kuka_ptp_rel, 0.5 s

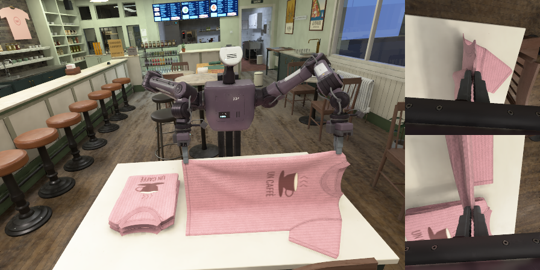R joints 133 35 -122 91 -74 23 -131, 576 -207 260, 25 2 -97, 97 6 25, 4. L joints -22 133 19 93 -63 31 35, 535 422 258, 25 1 -97, 97 7 25, 4. Torso joints 667. Base. Camera 1398 -60 752, -91 -8 -42, -5 100 -7

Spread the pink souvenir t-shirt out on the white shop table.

R: PTP_REL {A1 0.08, A2 -1.36, A3 0.06, A4 -2.88, A5 -0.18, A6 0.91, A7 -1.42}
R: GRIP(1.7)
L: PTP_REL {A1 -0.78, A2 1.45, A3 0.64, A4 -2.17, A5 0.24, A6 1.01, A7 -0.30}
L: GRIP(2.5)
